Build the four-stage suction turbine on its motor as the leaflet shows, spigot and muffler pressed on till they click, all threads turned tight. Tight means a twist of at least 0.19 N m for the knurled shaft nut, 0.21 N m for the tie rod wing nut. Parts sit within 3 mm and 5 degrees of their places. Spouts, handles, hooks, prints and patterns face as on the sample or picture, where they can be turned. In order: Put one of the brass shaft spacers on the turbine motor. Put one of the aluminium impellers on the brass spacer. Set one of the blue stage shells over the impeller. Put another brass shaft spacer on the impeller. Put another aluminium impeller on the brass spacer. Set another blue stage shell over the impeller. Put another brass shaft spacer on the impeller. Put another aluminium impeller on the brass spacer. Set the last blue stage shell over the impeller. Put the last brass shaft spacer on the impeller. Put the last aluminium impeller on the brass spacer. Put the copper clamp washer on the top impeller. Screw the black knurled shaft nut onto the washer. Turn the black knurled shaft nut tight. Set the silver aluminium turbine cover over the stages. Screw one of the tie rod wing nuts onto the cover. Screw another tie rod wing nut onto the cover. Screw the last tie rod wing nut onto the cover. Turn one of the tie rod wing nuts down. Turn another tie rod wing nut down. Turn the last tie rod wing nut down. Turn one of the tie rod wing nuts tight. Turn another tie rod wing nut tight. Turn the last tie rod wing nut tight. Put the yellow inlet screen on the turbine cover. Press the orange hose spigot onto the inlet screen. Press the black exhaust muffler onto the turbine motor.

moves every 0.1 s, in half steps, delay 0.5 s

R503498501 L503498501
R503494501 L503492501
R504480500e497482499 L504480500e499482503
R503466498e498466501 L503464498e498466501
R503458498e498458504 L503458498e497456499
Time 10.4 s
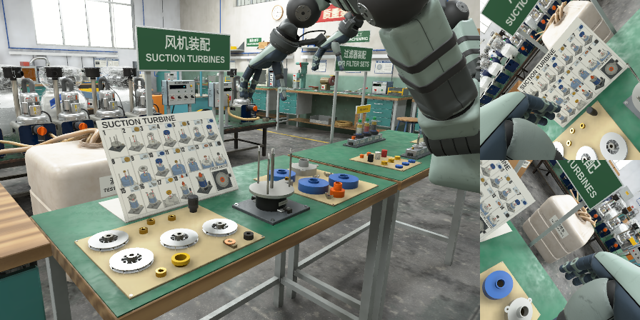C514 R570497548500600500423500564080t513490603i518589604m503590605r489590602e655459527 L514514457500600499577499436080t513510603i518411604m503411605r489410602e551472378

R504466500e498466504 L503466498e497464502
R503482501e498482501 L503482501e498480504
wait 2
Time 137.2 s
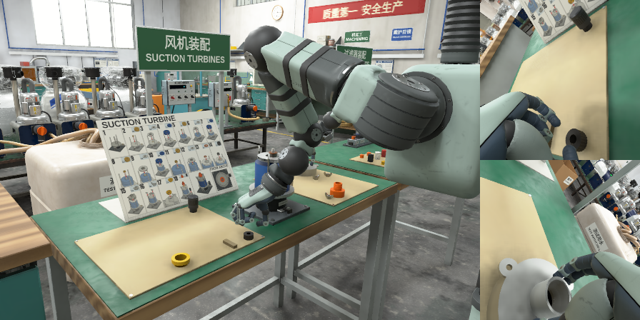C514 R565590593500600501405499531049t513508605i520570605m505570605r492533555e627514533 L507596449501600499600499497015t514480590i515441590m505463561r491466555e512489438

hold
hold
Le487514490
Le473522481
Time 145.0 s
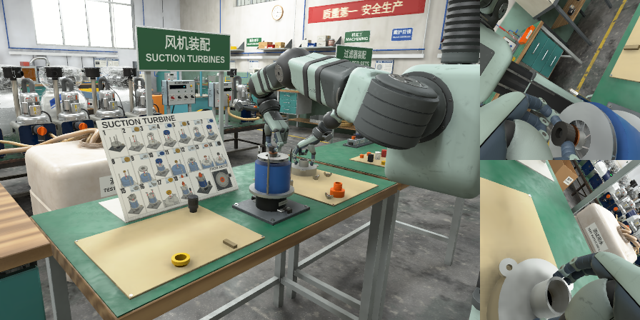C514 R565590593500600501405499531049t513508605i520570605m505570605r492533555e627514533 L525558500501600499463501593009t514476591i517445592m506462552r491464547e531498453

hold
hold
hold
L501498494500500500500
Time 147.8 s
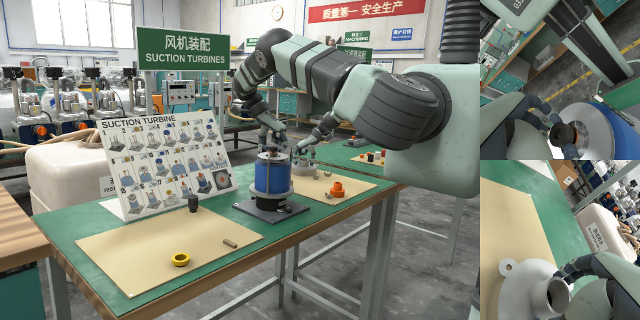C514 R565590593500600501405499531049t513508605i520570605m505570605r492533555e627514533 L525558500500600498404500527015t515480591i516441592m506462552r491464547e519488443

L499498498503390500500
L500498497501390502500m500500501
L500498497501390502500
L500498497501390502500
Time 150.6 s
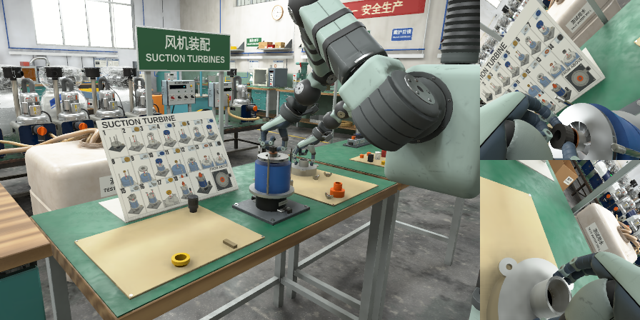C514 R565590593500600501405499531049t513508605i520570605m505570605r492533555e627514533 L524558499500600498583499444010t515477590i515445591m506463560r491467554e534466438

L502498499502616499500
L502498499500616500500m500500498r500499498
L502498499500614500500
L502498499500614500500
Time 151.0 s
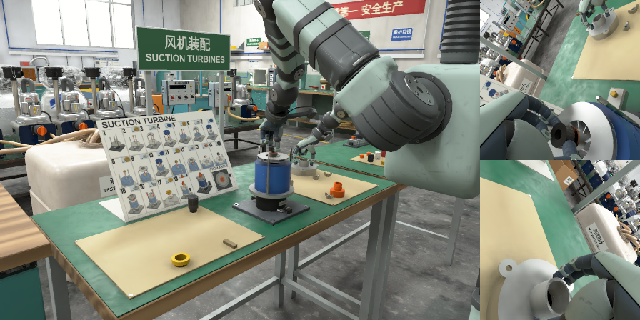C514 R564590593500600501405499531049t513508605i520570605m505570605r492533555e627514533 L525558499500600498516498401009t516476591i515445592m506463557r491467551e517465422

L500500497500614500500m500499499r500499499
L500500497500616500500
L502500496498614501500
L502500496498614501500
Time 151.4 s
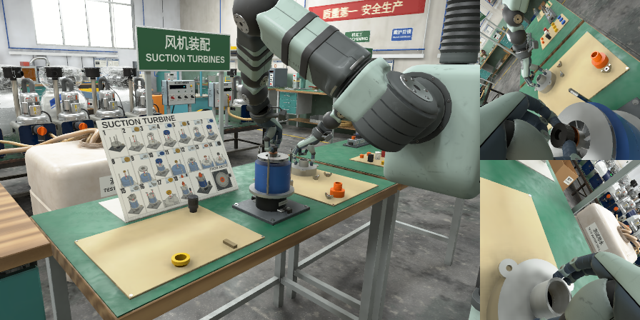C514 R564590593500600501405499531049t513508605i520570605m505570605r492533555e627514533 L525558499500600499439499421009t516476591i514445592m506463555r491466549e508472419

L502500496498614501500t499488494m500500499r500499499e560566578
L501500494498614501500
L501500494498614501500
L501500494498610501500
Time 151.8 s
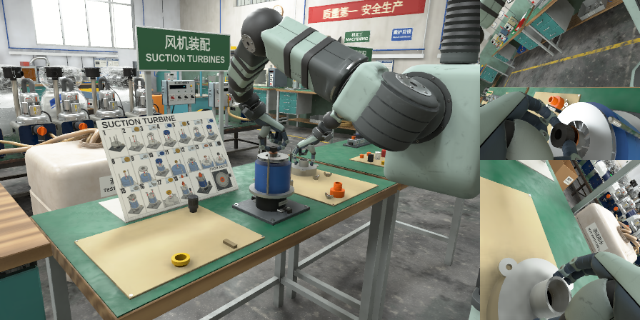C514 R565590593500600501405499531049t513508605i520570605m505570605r492533555e627514533 L525558500501600499400501491010t516476591i514445592m506463553r491465548e511480432

L501500494500594500500
L501500494500574500500
L501498494500544500500
hold
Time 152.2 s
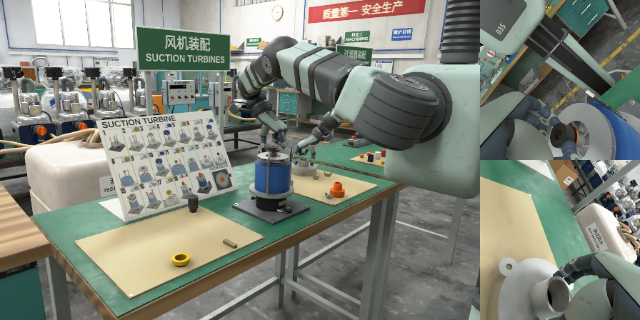C514 R565590593500600501405499531049t513508605i520570605m505570605r492533555e627514533 L525558499500600499425501567010t515476591i514445592m506462552r491464547e523492447

hold
Lt499491496i502510495
Lt500497499i501504499
L501500494501498502500t500501500i500499500
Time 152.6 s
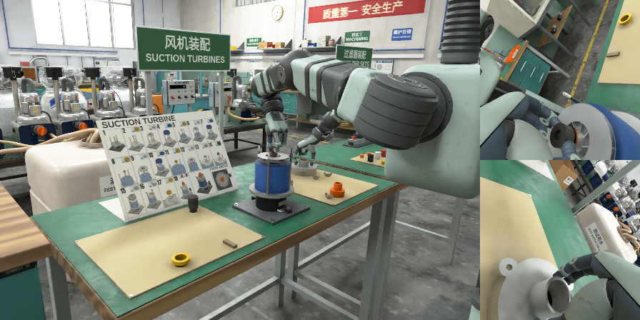C514 R565590593500600501405499531049t513508605i520570605m505570605r492533555e627514533 L525558499500600499479501598010t515476591i514445592m506463552r491464547e532499454

L501500494500490500500
L502500496500462500500t500501500i500499500
L500500497500432500500t500501500i500499500
L499498496503410500500t499503500i499497500
L499498496503396500500t499504500
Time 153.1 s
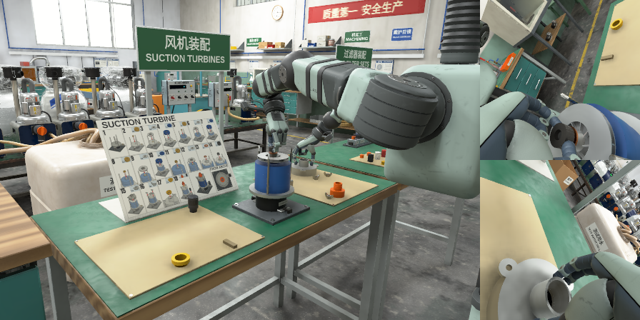C514 R565590593500600501405499531049t513508605i520570605m505570605r492533555e627514533 L525558499500600499481501598010t515476591i514445592m506463552r491464547e533499454

L499498496501390502500t500502500
L500498497500390500500m500501503r500501503
L500496497502392499500t500499500i500500499m500501506r500502505
L500498497503392500500m500501507r500502506
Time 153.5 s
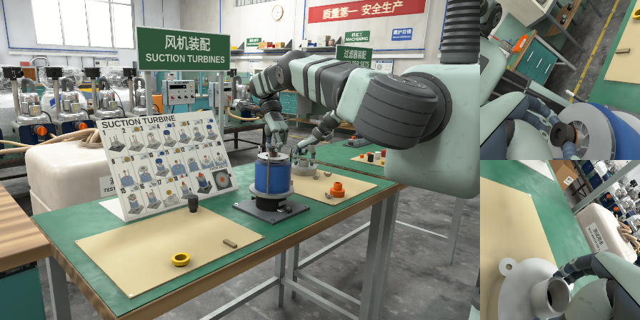C514 R565590593500600501405499531049t513508605i520570605m505570605r492533555e627514533 L525559500500600498457502590012t515478591i514443593m506463552r491464547e530498453

L500498497503392500500m500501506r500501505
L500498497503390500500m500500504r500500504e456462425
L500498497502390499500m500499503
L499498496500390500500
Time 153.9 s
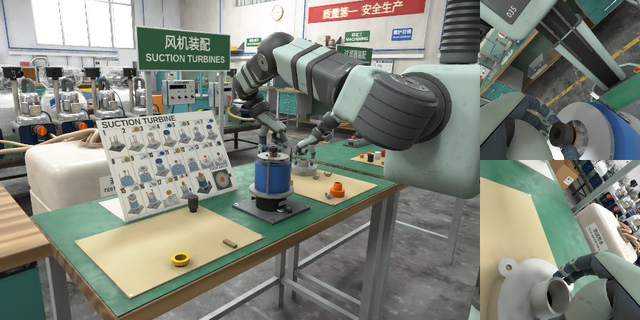C514 R564590593500600501405499531049t513508605i520570605m505570605r492533555e627514533 L525559500500600498407500536016t515481591i514440593m506463553r491464547e519489443

L497498497501390502500
L499498498501390502500
L500498497501392502500
L500498497501390502500e538472521
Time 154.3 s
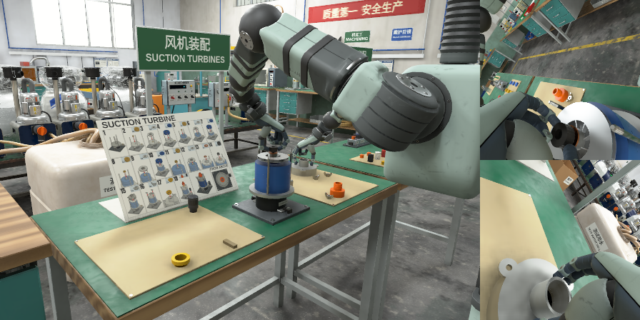C514 R565590593500600501405499531049t513508605i520570605m505570605r492533555e627514533 L525558500500600499409500459015t514480591i514441592m506464560r491466554e509478427

L502498499501390502500
L502498499501390502500
L500498497501390502500
L500498497503388500500
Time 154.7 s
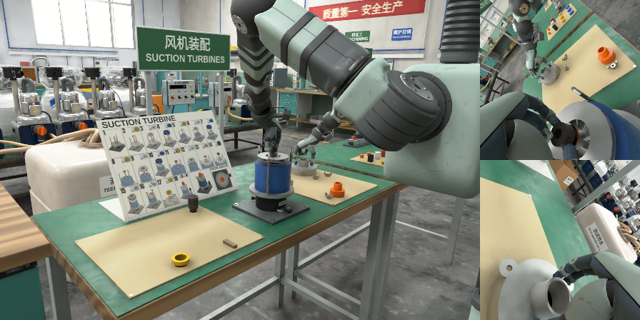C514 R564590593500600501405499531049t513508605i520570605m505570605r492533555e627514533 L525558499500600498465498407015t514480591i514441592m506463562r491466555e507471417

L499500496501388502500
L499500496501390502500
L502500496501406502500
L502500496500426500500
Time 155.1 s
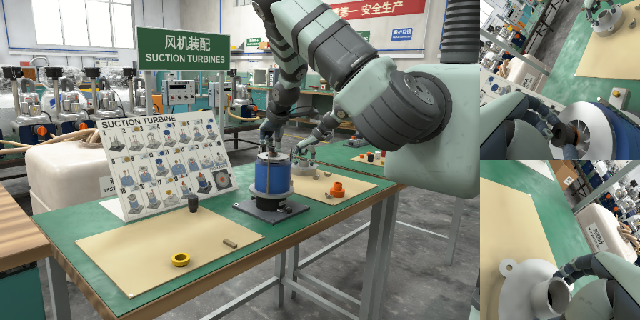C514 R565590593500600501405499531049t513508605i520570605m505570605r492533555e627514533 L525558499500600498540498408015t514480591i514441592m506463562r491466555e518465425

L501500494500458500500
hold
hold
L499498496
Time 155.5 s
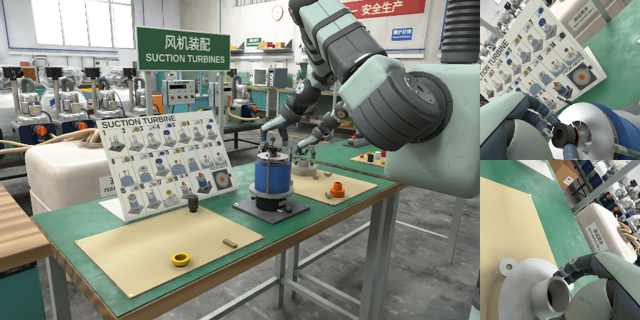C514 R565590593500600501405499531049t513508605i520570605m505570605r492533555e627514533 L524558499500600499593499464015t514480591i514441592m506463562r491466555e537467440

Lt500498500i500502500
Lt500495500i501505500
L499500498500506500500
L500500497500520500500t500498500i501505500
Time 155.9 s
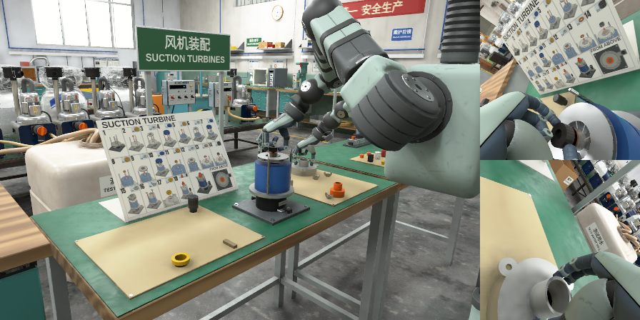C514 R565590593500600501405499531049t513508605i520570605m505570605r492533555e627514533 L525558499500600499600500497015t514480591i514441592m506463562r491466555e543472446

L499498496502536499500t500498498i500502498
L497498497502568499500t500493496i501507496m500500498r500500498e450474461
L497500497500596500500t501488495i502511494m500500497
L497498497500612500500r500500498
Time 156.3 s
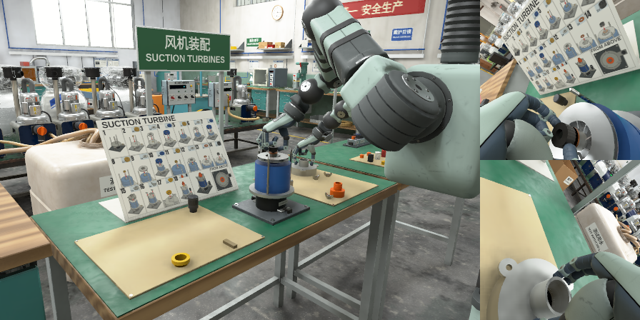C514 R565590593500600501405499531049t513508605i520570605m505570605r492533555e627514533 L524558499500600499600500497013t514479591i514442592m506463562r491466555e543472446

L499498498499614498500t501487495i502512495m500500497r500500498
L499498498499614498500m500500497r500500498
L499498498500614500500r500500498e405524426
L500498497502616499500t502487494m500500497r500500498
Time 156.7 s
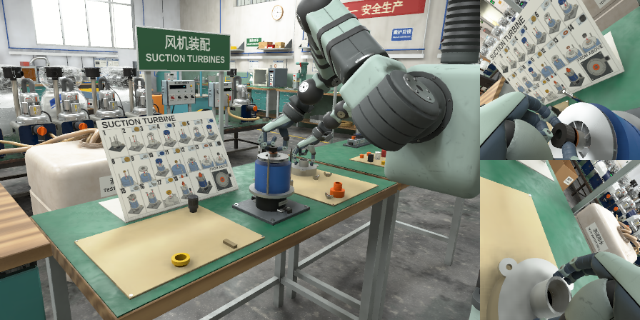C514 R565590593500600501405499531049t513508605i520570605m505570605r492533555e627514533 L524558499500600499595499470011t514477590i515445591m506463562r491466555e538468441

L502498499502616499500
L502498499500616500500m500500498r500500498
L502498499500616500500m500500498r500499498
L502498499500616500500
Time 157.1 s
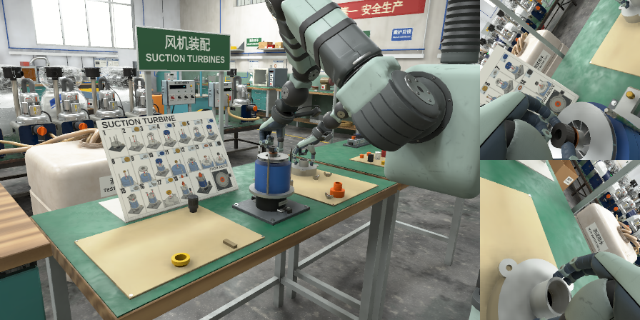C514 R564590593500600501405499531049t513508605i520570605m505570605r492533555e627514533 L525558499500600498545498411010t514477591i515445591m506463558r491466552e520465426

L502500499500614500500
L503500497500614500500m500499499r500499498
L502500496500614500500
L502500496498614501500
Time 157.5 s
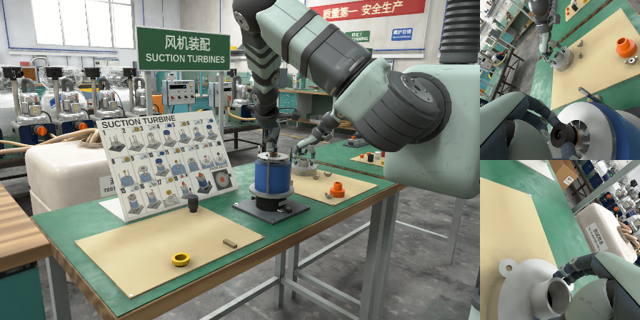C514 R564590593500600501405499531049t513508605i520570605m505570605r492533555e627514533 L525558499500600499466499406010t514477591i515445591m506463555r491466550e507471417

L502500496498614501500
L502500496497614500500
L501500494499614498500
L501500494500614500500e564560558
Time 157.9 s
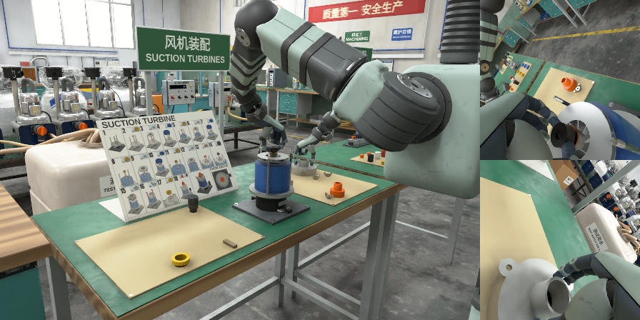C514 R565590593500600501405499531049t513508605i520570605m505570605r492533555e627514533 L525558500500600499408500461010t514477591i515445591m506463553r491465548e509478428

L501498494498610501500
L501498494498596501500
L499498493500574500500
L499498493500542500500
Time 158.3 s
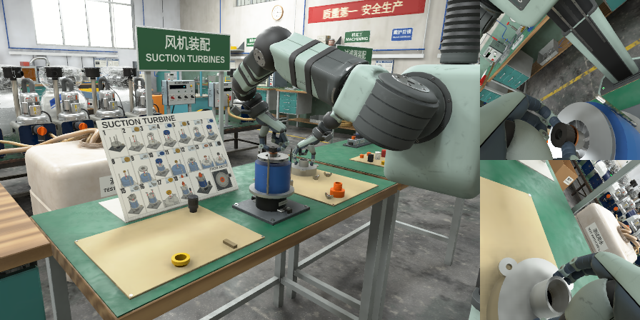C514 R565590593500600501405499531049t513508605i520570605m505570605r492533555e627514533 L525559500500600499409501541010t514477591i514445591m506462553r491464547e519490444

hold
hold
Lt502490496i502510496
Lt501497499i501503499
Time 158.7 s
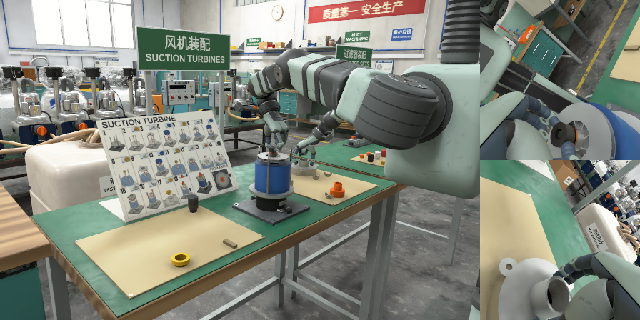C514 R565590593500600501405499531049t513508605i520570605m505570605r492533555e627514533 L525559499500600499463501593010t514476591i514445592m506462553r491464547e531498453

Lt500501500i500499500
L499500496500490500500
L499500496501462502500t500501500
L502500496503432500500t500501500i500499500
